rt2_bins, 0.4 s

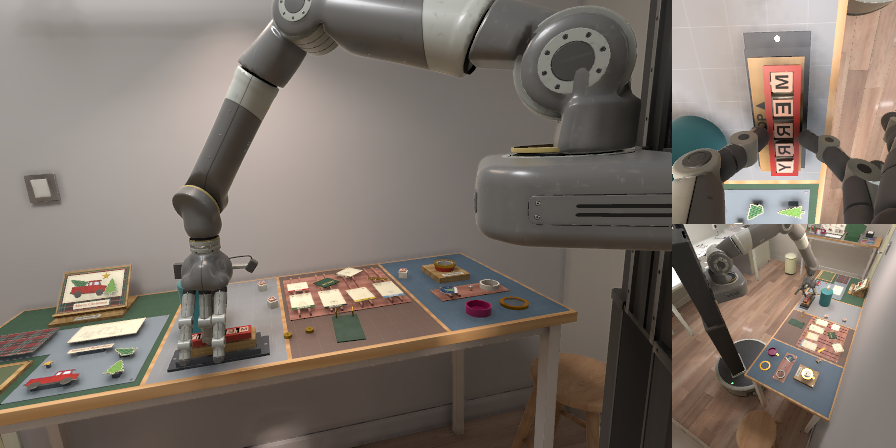R 691 -4 64, 5 1 -100, -48 88 -1, 32, tips 0 -29 176, 30 110 168, 0 26 178, -30 112 167. Base. Camera 159 572 433, 37 -91 -21, -93 -36 -7

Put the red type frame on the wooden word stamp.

0 128 128 128 128 128 128 186 128 122 129 128 128 128 128 135 129 128 128 128 128 128 128
